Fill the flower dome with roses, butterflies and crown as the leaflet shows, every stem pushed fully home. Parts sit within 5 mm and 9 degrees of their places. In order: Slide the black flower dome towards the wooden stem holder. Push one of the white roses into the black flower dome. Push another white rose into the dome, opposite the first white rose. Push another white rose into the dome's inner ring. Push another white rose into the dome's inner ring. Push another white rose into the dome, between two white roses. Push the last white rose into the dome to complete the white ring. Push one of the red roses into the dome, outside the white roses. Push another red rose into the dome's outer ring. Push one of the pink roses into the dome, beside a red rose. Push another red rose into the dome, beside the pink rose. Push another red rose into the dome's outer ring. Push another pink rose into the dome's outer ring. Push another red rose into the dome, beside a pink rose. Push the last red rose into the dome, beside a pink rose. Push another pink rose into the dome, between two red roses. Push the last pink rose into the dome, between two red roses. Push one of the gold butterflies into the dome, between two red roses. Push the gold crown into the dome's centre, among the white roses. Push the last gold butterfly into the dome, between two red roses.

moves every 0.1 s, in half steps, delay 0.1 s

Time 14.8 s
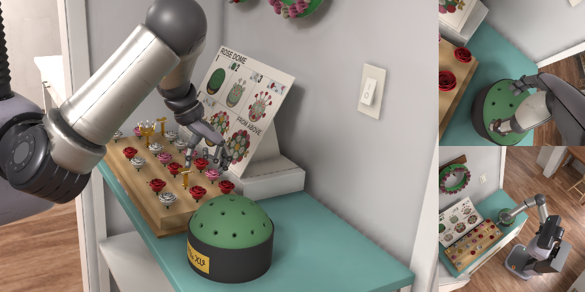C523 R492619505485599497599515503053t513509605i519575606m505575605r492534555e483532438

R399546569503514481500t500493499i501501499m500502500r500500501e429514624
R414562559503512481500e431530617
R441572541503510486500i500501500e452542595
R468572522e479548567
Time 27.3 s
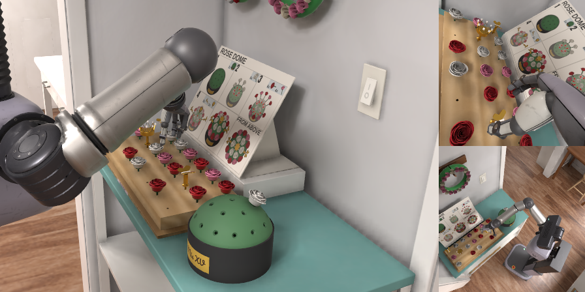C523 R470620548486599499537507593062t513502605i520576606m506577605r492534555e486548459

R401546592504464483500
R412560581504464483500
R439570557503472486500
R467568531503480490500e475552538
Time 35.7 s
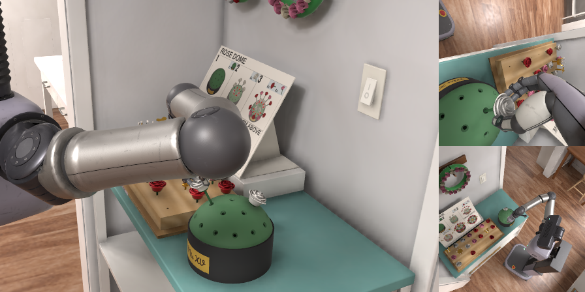C523 R491619484549587500443532575035t513513605i520561605m505561605r492536547e498561397

R503512503
R505512502
R505510502
R504510500
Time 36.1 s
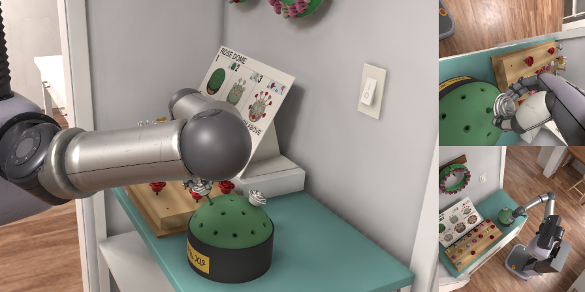C523 R493621484549587500443532575035t513513605i520561605m505561605r492536547e498562397

R503510501
R503512501
R505512502
R505512502
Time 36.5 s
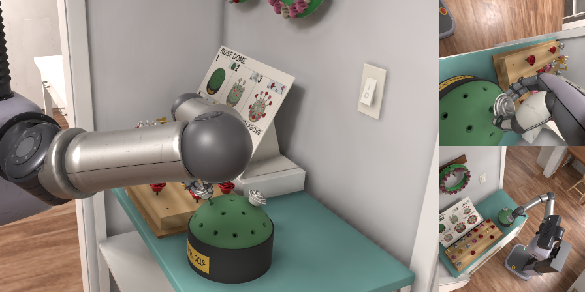C523 R494623484549587500443532575035t513513605i520561605m505561605r492536547e499563397

R505510502t501512499i498495500m500493498
R504510500
R504510500
R505512502
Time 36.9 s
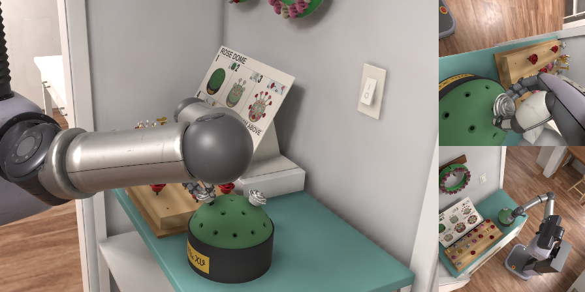C523 R495625485549587500443532575035t513513605i519561606m505561605r492536547e499563397

R505512502
hold
R499498503
R499498503
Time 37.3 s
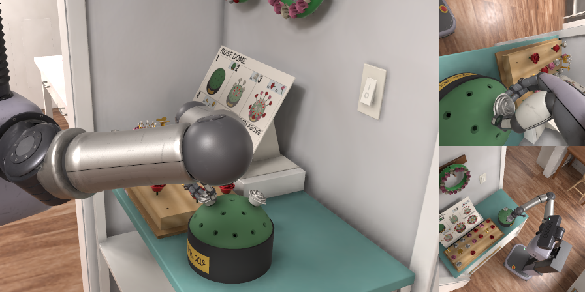C523 R495627484549587500443532575035t514513605i519561606m505561605r492536547e499564398

hold
hold
Rt499512498i500496499
hold
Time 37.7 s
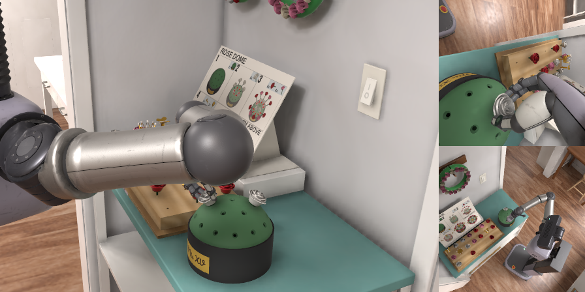C523 R495627484549587500443532575035t514513605i519561606m505561605r492536547e499563398

Rt499509499i500497500m500496499
Rt500503500i500499500m500499500
R501502502t501499500i500501500m500501500
Rt501498500i499502500m500502500
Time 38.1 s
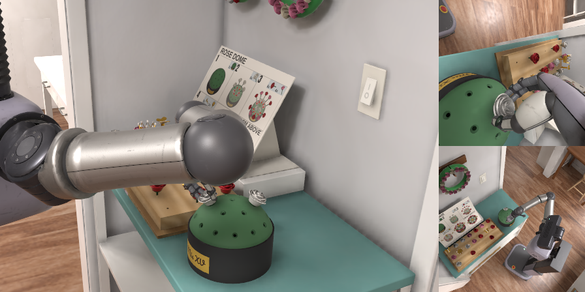C523 R495627484549587500443532575036t513512605i519561606m505561605r492536547e499563398

Rt500497500i499504500m500503500
Rt500496500i500505500m500505500
R494494502t499489500i500514500m500513500r500499504
R483472500t499492500i501512500r500498505
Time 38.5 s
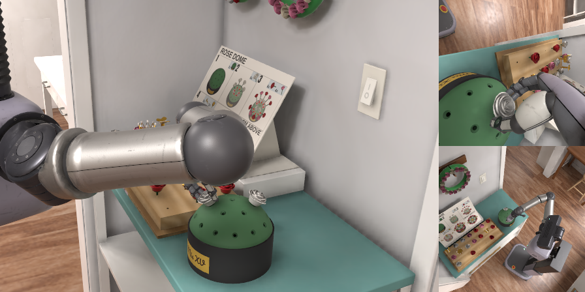C523 R496627485549587500443532575043t514509605i519565606m505565605r492536547e499564398

R473450509501502502500r500498506
R467434537504510509500t500499499r500499504
R472436574508516519500t500500499r500500503
R480452612510520524500r500500502
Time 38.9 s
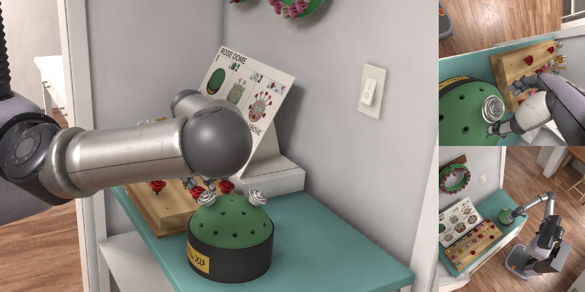C523 R492620486547588500444530577062t513501605i520576606m505576605r492534553e499560399

R491470633511524526500e511468612
R498484639511526528500
R501490625511526526500
R501496582508518519500
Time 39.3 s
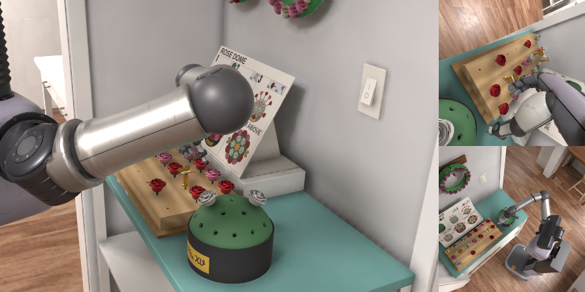C523 R490613508533594499452518586062t513502604i520577606m505576605r492534555e500553418

R499498539
hold
hold
hold
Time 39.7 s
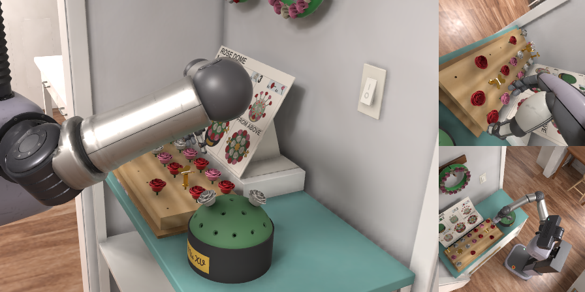C523 R490613519525597500457511590062t513502604i520577606m505576605r492534555e500553427

hold
hold
R497500499
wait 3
R498498501 B500501500
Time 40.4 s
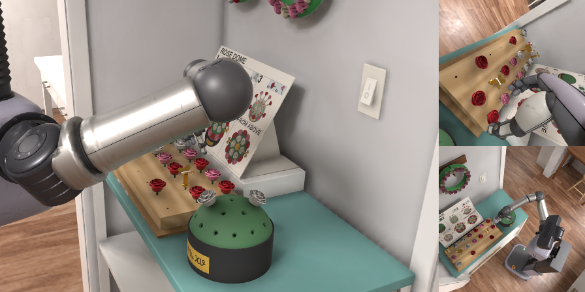C523 R490613518525597500457511590062t513502604i520577606m505576605r492534555e500553427

B501506497
B502515493
B502526489
B503537485
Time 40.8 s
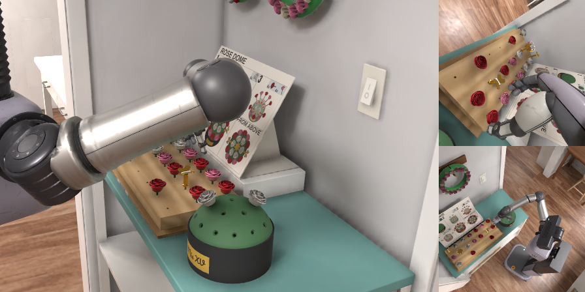C523 R489613519525597500458511590062t513502604i520577606m505576605r492534555e499553428

B505545481
B506552478
R500500500 B506558476
B507563474
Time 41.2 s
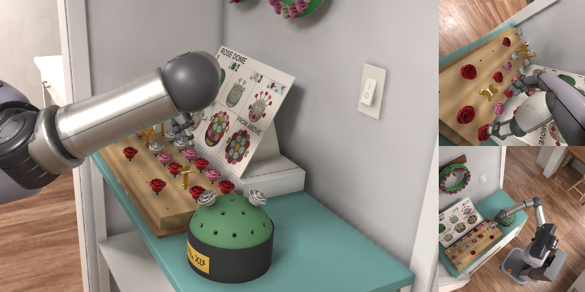C523 R483613529525597499462511592062t513502604i520577606m505576605r492534555e487553438

B508565473
B508566472
B508566472
B507564473
